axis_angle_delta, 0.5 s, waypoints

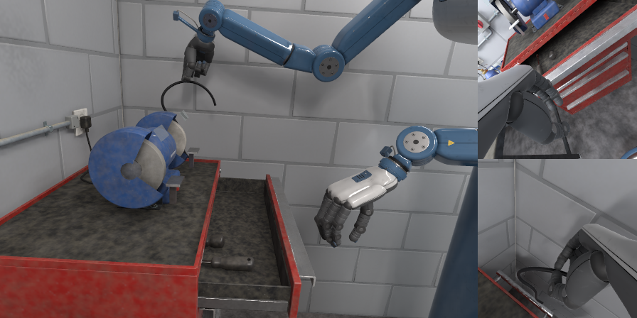R 899 -410 1260, 26 7 -96, 22 -98 -1, 0, tips 24 52 155, 26 77 157, 9 64 89, -14 61 79, -31 59 72. L 397 102 932, 0 0 -100, -100 -1 0, 40, tips 21 -36 177, 30 -97 178, 6 -97 178, -18 -98 173, -39 -101 155. Camera 684 769 1315, -1 -96 -28, -100 0 6

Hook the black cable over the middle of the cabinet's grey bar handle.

right position: 3.5 3.5 -1.5; rotation: -0.16 -0.21 -0.96 2.0; thumb: 0.1 0.7 -0.3; index: 0.1 -0.6 -0.3; middle: 0.0 0.0 0.0; ring: 0.0 0.0 0.0; little: 0.1 0.0 0.1
left gripper: 4.0; thumb: 0.0 0.0 0.0; index: 0.0 0.0 0.0; middle: 0.0 0.0 0.0; ring: 0.0 0.0 0.0; little: 0.0 0.0 0.0
